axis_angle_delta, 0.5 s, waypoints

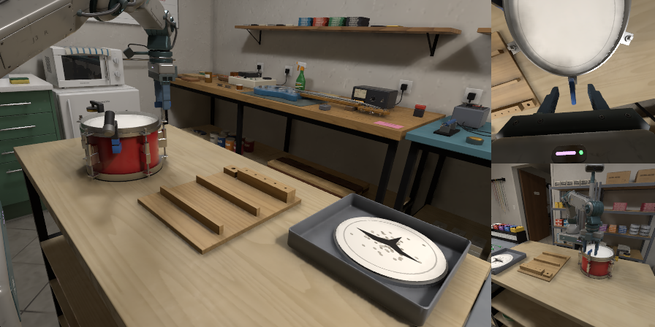R 600 384 190, 1 0 -100, 13 99 0, 56. Base. Camera 198 -491 381, 60 70 -37, 77 -63 6

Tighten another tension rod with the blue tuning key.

position: 1.3 -2.1 0.6; rotation: -0.02 -0.04 1.00 1.0
base: 0.0 0.0 0.0
